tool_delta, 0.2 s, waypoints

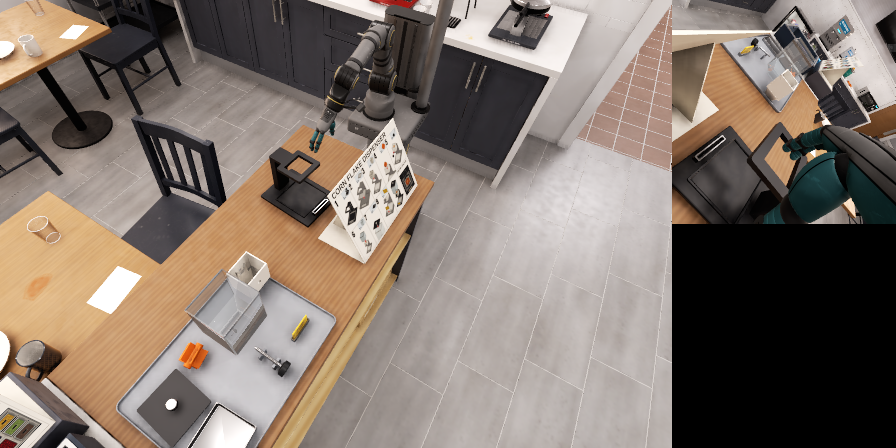R -29 863 947, -10 99 8, -60 0 -80, 81, tips 13 -10 103, 20 89 104, 5 90 105. Base. Camera 1991, 1 82 57, 100 -2 0

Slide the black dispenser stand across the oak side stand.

R508502503499497499500t500500500i500500500m500500500 B500500500
